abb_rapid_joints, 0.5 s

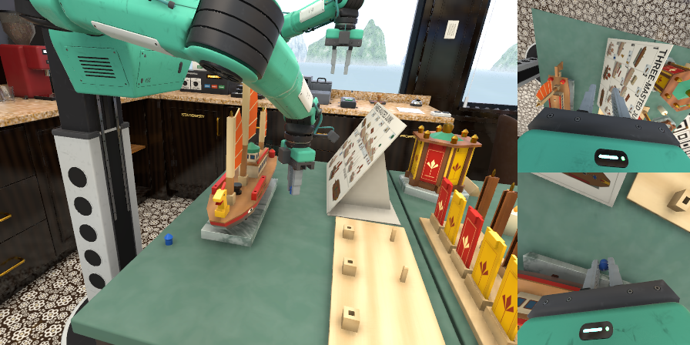R joints 81 18 -111 98 77 -68 52, 509 -17 876, 0 0 -100, 54 -84 0, 17. L joints 91 55 -79 101 -87 102 -42, 586 318 1168, 0 0 -100, 100 3 0, 30. Torso joints 733. Base. Camera 586 -742 1200, -22 91 -36, 97 25 4
T_ROB_R: MoveAbsJ [81.2,18.2,-110.7,98.5,77.1,-68.2,51.7], vmax, fine, tool0;
T_ROB_R: g_MoveTo 16.9;
T_ROB_L: MoveAbsJ [91.1,55.0,-78.5,101.0,-87.2,101.6,-41.8], vmax, fine, tool0;
T_ROB_L: g_MoveTo 30.1;
Set_torso [732.7];
Set_base [0.0,0.0,0.0];

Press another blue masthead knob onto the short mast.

T_ROB_R: MoveAbsJ [89.4,9.9,-102.9,96.4,87.6,-77.7,54.3], vmax, fine, tool0;
T_ROB_R: g_MoveTo 0.1;
T_ROB_L: MoveAbsJ [91.2,55.0,-78.5,100.9,-87.1,101.8,-41.8], vmax, fine, tool0;
Set_torso [730.9];
